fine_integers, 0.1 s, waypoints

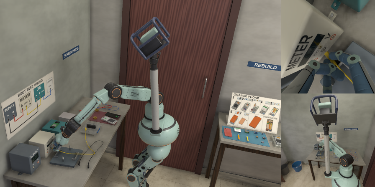R 556 499 850, 57 6 -82, -81 -8 -58, 15, tips 0 25 106, 10 5 143, -10 3 143. Base. Camera -265 1780 2006, 17 -88 -43, -97 -23 8
55566,49858,84953,-19525,17621,-5562,1518,0,2521,10634,1013,463,14344,-1010,255,14300,0,0,0

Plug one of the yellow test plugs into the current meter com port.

55687,49803,85041,-19400,17614,-5665,87,0,2518,10714,161,275,13938,-149,191,13884,-39,-23,0
